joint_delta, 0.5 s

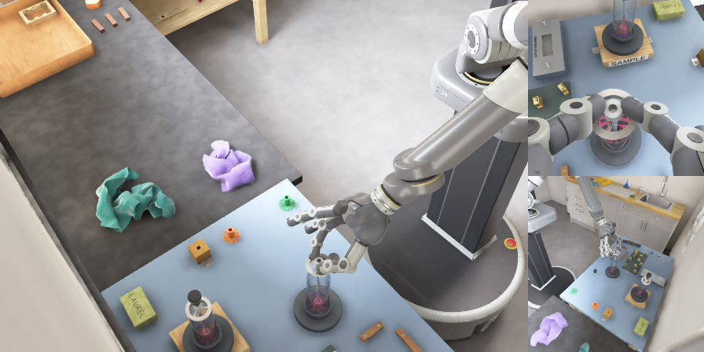R joints -64 44 -54 118 -5 -6 149, 701 94 1081, 71 -22 -66, -33 -94 -5, 13, tips 0 -22 175, 30 98 175, 0 14 177, -30 95 176. Torso joints 871. Base. Camera 1152 559 2192, -35 -51 -79, -77 63 -6

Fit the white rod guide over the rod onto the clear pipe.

R517549524498542456513487t500506498i500499500m500489496r500500500 B500500500
